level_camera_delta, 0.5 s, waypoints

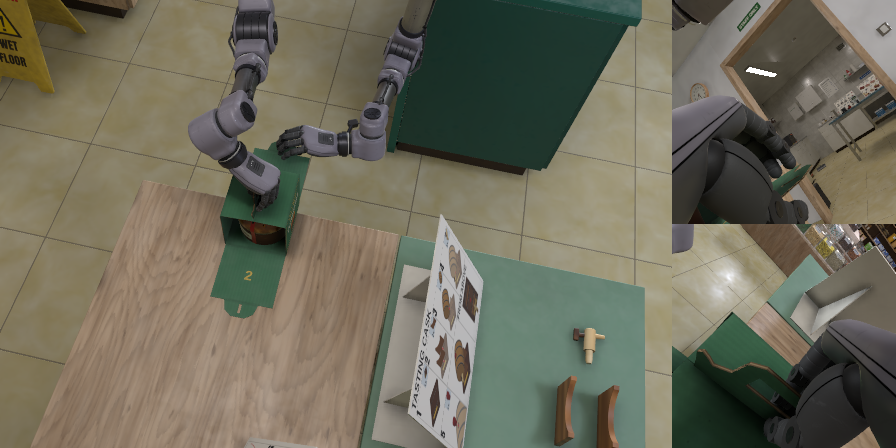R -98 1336 802, -3 99 -14, 98 0 -19, 0, tips 15 30 123, 20 43 123, 5 44 124, -11 44 120, -28 48 110. L -53 1485 1043, -77 64 -1, 64 77 1, 30, tips 15 -24 125, 22 -69 126, 5 -69 125, -13 -69 122, -33 -70 109. Base. Camera 1488, 4 87 48, 100 -5 0

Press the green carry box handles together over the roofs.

R490500502500500500500t503526490i499485491m500494496r500499499l500500500 L500500500500500500501t500500500i500500500m500500500r500500500l500500500 B500500500
